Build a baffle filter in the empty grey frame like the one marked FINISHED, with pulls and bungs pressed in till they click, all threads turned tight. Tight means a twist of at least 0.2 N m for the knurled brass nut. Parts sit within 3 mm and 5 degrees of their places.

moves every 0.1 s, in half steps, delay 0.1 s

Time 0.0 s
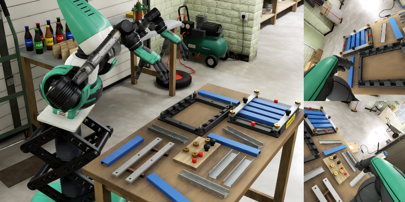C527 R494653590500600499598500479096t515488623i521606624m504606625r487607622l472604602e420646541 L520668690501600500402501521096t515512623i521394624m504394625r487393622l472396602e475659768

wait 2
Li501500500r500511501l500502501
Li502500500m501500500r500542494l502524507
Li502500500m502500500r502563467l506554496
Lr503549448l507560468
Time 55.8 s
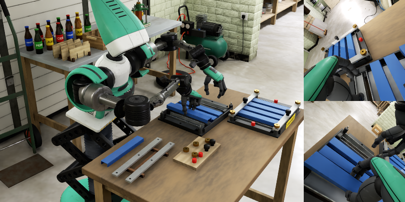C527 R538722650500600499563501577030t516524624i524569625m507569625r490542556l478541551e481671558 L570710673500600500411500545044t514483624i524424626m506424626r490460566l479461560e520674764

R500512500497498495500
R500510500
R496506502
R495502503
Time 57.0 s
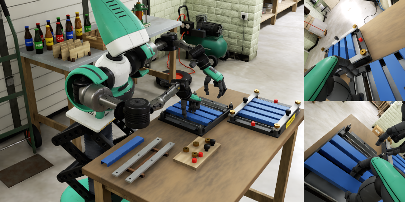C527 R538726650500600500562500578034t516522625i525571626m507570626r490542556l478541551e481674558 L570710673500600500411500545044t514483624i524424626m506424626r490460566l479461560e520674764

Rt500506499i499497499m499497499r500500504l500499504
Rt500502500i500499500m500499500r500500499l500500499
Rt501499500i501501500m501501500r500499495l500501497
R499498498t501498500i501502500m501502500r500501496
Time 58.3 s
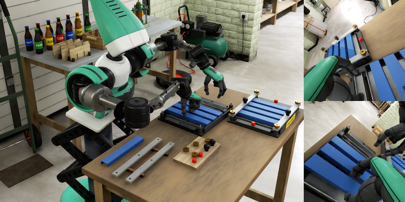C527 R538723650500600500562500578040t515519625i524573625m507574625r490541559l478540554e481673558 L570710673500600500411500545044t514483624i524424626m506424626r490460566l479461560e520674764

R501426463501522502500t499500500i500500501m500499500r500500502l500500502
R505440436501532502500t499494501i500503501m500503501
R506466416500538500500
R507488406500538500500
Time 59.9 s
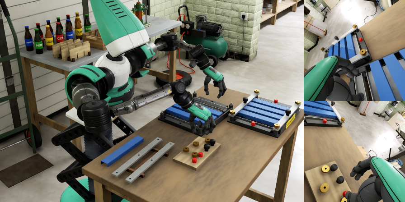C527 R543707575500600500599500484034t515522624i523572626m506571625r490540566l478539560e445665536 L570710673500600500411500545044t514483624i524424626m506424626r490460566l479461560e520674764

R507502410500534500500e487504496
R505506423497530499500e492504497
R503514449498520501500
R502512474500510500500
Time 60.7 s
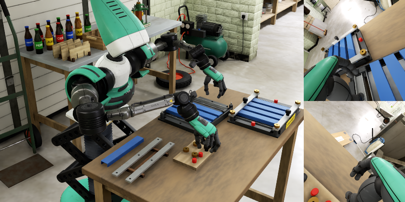C527 R545710555500600500591500458034t515522624i523572626m506571625r490540566l478539560e443666536 L570710673500600500411500545044t514483624i524424626m506424626r490460566l479461560e520674764

R500498500
hold
hold
B493496493
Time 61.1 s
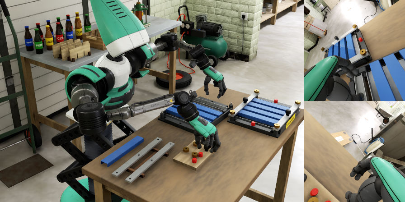C527 R545710555500600500591500458034t515522624i523572626m506571625r490540566l478539560e443666536 L570710673500600500411500545044t514483624i524424626m506424626r490460566l479461560e520674764

B481489482
B468482471
B460477464
B457475461
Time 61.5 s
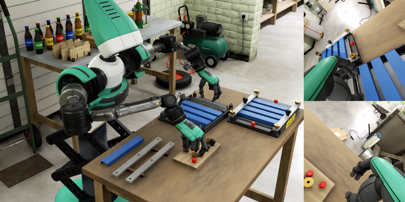C527 R522710546500600500587500451034t515522624i523572626m506571625r490540566l478539560e419666535 L557710661500600500415500552044t514483624i524424626m506424626r490460566l479461560e514674757

B459476463
B466481468
B477487478
B490494490
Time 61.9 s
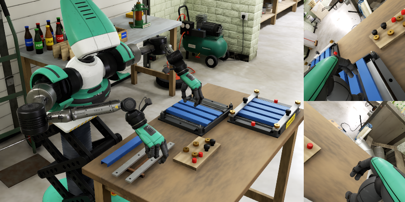C527 R494710538501600500582500443034t515522624i523572626m506571625r490540566l478539560e393666536 L538709650500600500420500560044t514483624i524424626m506424626r490460566l479461560e506674749

hold
hold
hold
hold
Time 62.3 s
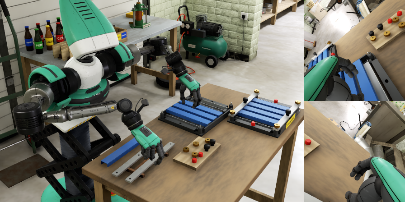C527 R493711538500600500582500442034t515522624i523572626m506571625r490540566l478539560e388666536 L538710649500600500420500560044t514483624i524424626m506424626r490460566l479461560e505674748

hold
hold
hold
hold
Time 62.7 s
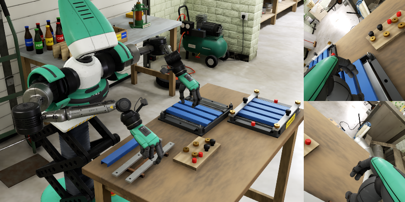C527 R492710538500600500582500442034t515522624i523572626m506571625r490540566l478539560e388666536 L538710649500600500420500560044t514483624i524424626m506424626r490460566l479461560e504674748

hold
L492500493
L485502481
L473504462
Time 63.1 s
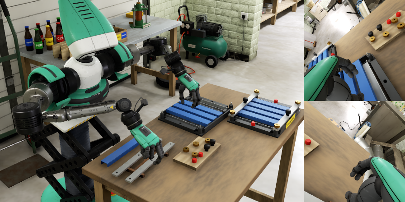C527 R492710538500600500582500442034t515522624i523572626m506571625r490540566l478539560e388666536 L537710648500600500420500560044t514483624i524424626m506424626r490460566l479461560e505674747

L461508446
L447510433
L438510424
L434510422
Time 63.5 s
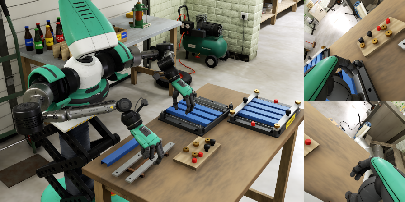C527 R492710538500600500582500442034t515522624i523572626m506571625r490540566l478539560e388666536 L527712635500600500420500560044t514483624i524424626m506424626r490460566l479461560e513679737

L432510425e539522403
L429510429e531516400
L425510431e524518395
L424510432e516518392
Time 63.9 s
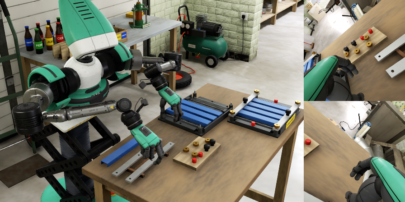C527 R492710538500600500582500442034t515522624i523572626m506571625r490540566l478539560e388666536 L512714619500600500420500560044t514483624i524424626m506424626r490460566l479461560e522684716

L423512434e506516391
L418510439e496512394
L416510443e490506395
L414510443e486480399
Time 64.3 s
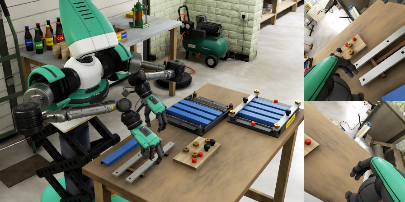C527 R492710537500600500582500442034t515522624i523572626m506571625r490540566l478539560e388666536 L495717605500600500420500560044t514483624i524424626m506424626r490460566l479461560e523688692

L413510446e483454403
L412508449e476436407
L412510453e468440408
L422512459e463454420
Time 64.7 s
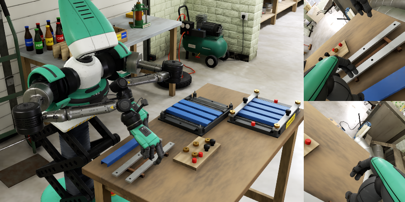C527 R492710537500600500582500442034t515522624i523572626m506571625r490540566l478539560e388666536 L476719593500600500420500560044t514483624i524424626m506424626r490460566l479461560e519679670

L435516466e465466437
L459516478497502499500e472480460
L480514492
L493508499
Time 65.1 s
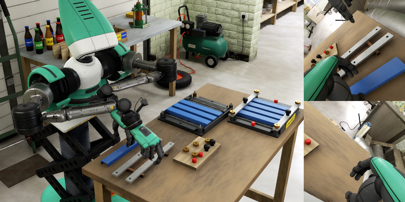C527 R492710537500600500582500442034t515522624i523572626m506571625r490540566l478539560e388666536 L464723587501600499420501561044t514483624i524424626m506424626r490460566l479461560e512671655

hold
L500500500
hold
L500502500
L502510499501498502500
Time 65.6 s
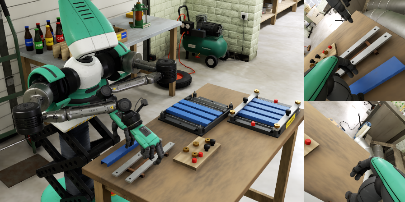C527 R492710537500600500582500442034t515522624i523572626m506571625r490540566l478539560e388666536 L464724587500600499421501561044t514483624i524424626m506424626r490460566l479461560e511672655

L504520498
L502526499
L500526500t501497500i500504500m500504500
L500522500t501495500i500506500m500506500
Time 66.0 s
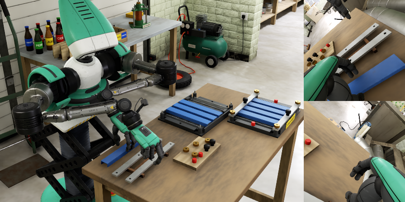C527 R492710537500600500582500442034t515522624i523572626m506571625r490540566l478539560e388666536 L464728586499600500420500560044t514483624i524424626m506424626r490460566l479461560e511674655

L500516500t500495500i500506500m500506500
Lt500495500i500506500m500506500
Lt500496500
Lt501490498i499505499m500505498r500500499l500500499
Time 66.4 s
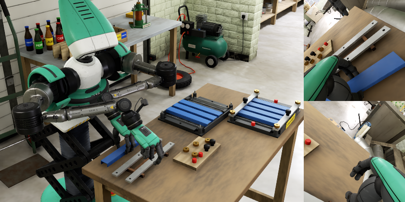C527 R492710537500600500582500442034t515522624i523572626m506571625r490540566l478539560e388666536 L464731586499600499420500560033t515479625i524431626m506431626r490460566l479461560e511676655

Lt502478494i499510497m499509496r500500497l500500498
Lt503469490i498514495m499514494l501500497
L500498500t503471490r500500497
L500486500t503470490i498516495m500516494r500500497l501499497
L500472500r500500497
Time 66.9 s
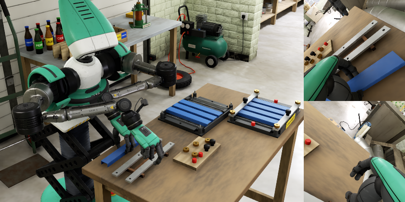C527 R492710537500600500582500442034t515522624i523572626m506571625r490540566l478539560e388666536 L464731586499600500420500560030t515476624i523431625m506431625r490460563l479461557e511676655

L504448503500504500500r500500497l500500498e504470507
R499500503 L511428508500510500500t502470490r500500497l500500498
R500504509 L535428524500520500500
R500508522 L561444543502530499500
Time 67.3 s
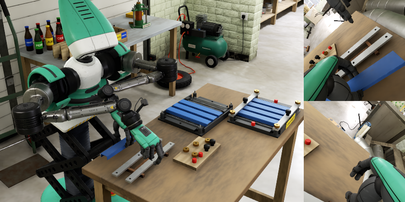C527 R492710538500600500582500442034t515522624i523572626m506571625r490540566l478539560e388666536 L466719588499600499424500564030t515477624i524431625m507431625r490460559l479460553e515669661

R502516542 L579468556500534500500m499515494r500499498l500499498
R502524560 L587488563500534500500
R502532573 L590500564501534502500e531510653
R502536582 L588500565501536502500r499499499l500499499e512512652
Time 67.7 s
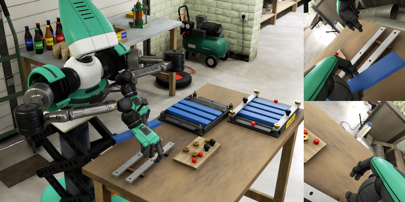C527 R492714546500600500582500442034t515522624i523572626m506571625r490540566l478539560e390667536 L481713598500600500439500579030t515476624i524431625m507431625r490459557l479459552e523670682

R500536577 L587498567500536500500e495512654
R501534563498500501500 L586500570500536500500
R500528538 L585498571500534500500r500498499
R499524519501500502500 L583500572500534500500
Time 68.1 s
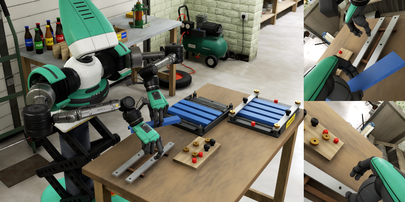C527 R493721561500600499582499442034t515522624i523572626m506571625r490540566l478539560e396669537 L500713612499600500463500593030t515476624i524431625m507431625r490459556l478458551e522672715

L583500572500536500500
L581500573502536499500
R500500500 L579498574501536497500
L577498577499536498500
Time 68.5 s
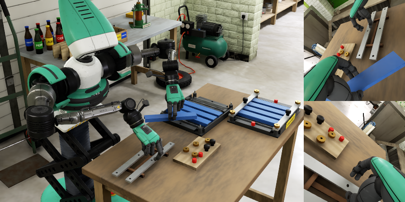C527 R493724564500600499582500442034t515522624i523572626m506571625r490540566l478539560e398670537 L518713628499600500488500599030t515476624i524431625m507431625r490457556l478458551e513674736

L576500580500536500500
L573500579500538500500
L571500580500538500500
L571498580502536499500
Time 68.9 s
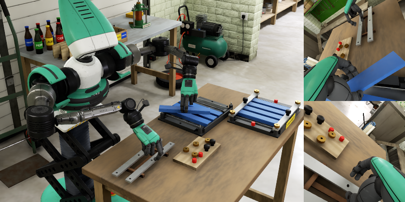C527 R493725564500600500582500442034t515522624i523572626m506571625r490540566l478539560e398670537 L536713647500600499518501598030t515476624i524431625m507431625r490457556l478458551e506674745

L569498584502536499500
L567500585502536499500
L565500586500536500500
L562502585500536500500
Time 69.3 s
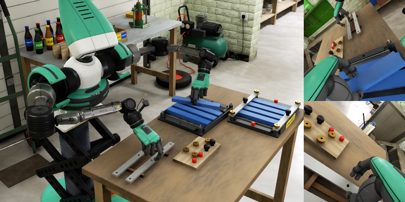C527 R493725564500600500582500442034t515522624i523572626m506571625r490540566l478539560e398670537 L550713664500600499540500592030t515476624i524431625m507431625r490457556l478458551e507674745

L554516573502532499500e518496479
L543530556504526498500e517498477
L524532533504518498500
L506530511
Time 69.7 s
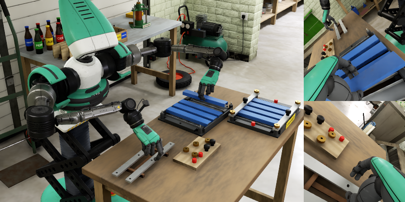C527 R493725564500600499582500442034t515522624i523572626m506571625r490540566l478539560e398670537 L562717680500600499560501580030t515476624i524432625m507431625r490457556l478458551e510674741

L500516500502504499500
L500504500
hold
hold
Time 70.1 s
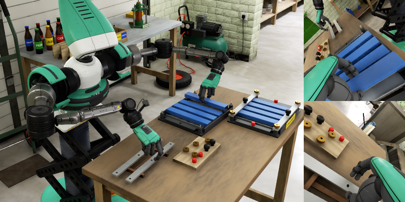C527 R493725564500600499582500442034t515522624i523572626m506571625r490540566l478539560e398670537 L563721681500600500563500577030t515476624i524432625m507431625r490457556l478458551e511675740

R500506500 L501502497498498496500t504469489m499516494
R500514500 L500508496497498495500
R500520500 L500510496497498495500
R500522500t500504500i500496499m500498500 L499510498
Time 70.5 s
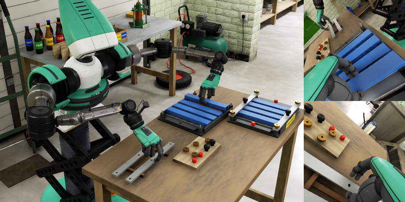C527 R493727564500600500582500442034t515522624i523572626m506571625r490540566l478539560e398671537 L563722680503600498563499578030t516476624i524431625m507431625r490457556l478458551e510675741

R498520501t500506500i500494499m500492500 L497506504
R497514499m500495500 L496504505
Rt500505500i500496500m500495500 L496502502502500504500
Rt500499500i500497501m500501500 L500504500505500504500t502477493i499512497m499512496
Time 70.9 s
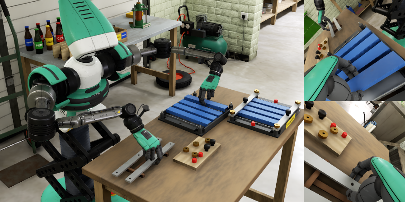C527 R493730564500600499582500442024t515527625i523567625m506566625r490540566l478539560e398673537 L563724681504600498562499578030t515476624i524431625m507431625r490457556l478458551e509676742

R500500500t501505499i500499500m500497499 L500506500505500504500t501492498i500504499m500504499
Rt502517495i499494498m499492497r500501498l501500498 L500506500t500501500i500499500m500499500
Rt503528490i498489496m499487495r500500497
Rt503530488i498487495m499486494l501501497
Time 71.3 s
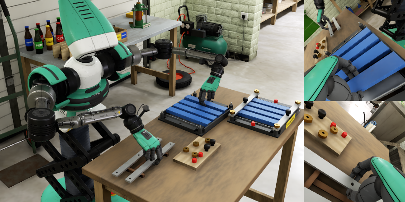C527 R493730564500600500582500442021t515529624i523566625m506565625r490540565l479539558e398673537 L563725681501600500562499578033t515478624i524430625m506430626r490457556l478458551e511676740

Ri499485495m500485494r500500497
Rr500500497l500500498 Lt501490498i499504499m500505498r500503510l501502508
Rr500500497l500500498 Lt502480496i499509498m500510497r500502507l501502506
Rr500500497l500500498 Lt503471491i498514496m499514495r500500503l500500502
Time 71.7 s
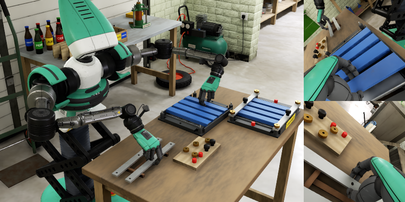C527 R493731564500600499582500442020t515530624i524565625m507565625r491540561l479540556e398673537 L563725681501600500562499578032t515477624i524431625m507430625r490459561l479460555e510676740

Lt503470490i498515496m499515495r500500497l500500498
Rr500501497l500501498 Lt502478493i499513497m499513496r500500497l501499498
R501494502e500490500 Lt501489497i500506499m500506498r500500499l501500500
R501484502 L501504502t501500500i500499500m500499500r500500502l500500502
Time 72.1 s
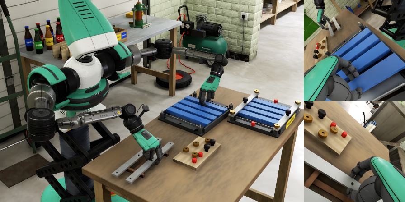C527 R493730564500600500582500442020t515530624i524565625m507565625r491541558l479540553e398673537 L563725681501600501562499578024t515471623i524433625m506432625r490459560l479460554e510676740

R501464502r499501499l500501498 Lt500501500r500500502
R500442500 Lt500502500i500498500m500498500l500500501
R503422494500504500500 L500498500t500503500i500498499m500498499
R510410484500508500500r500502499e505462504 L500488500t500504501i500497500m500498500
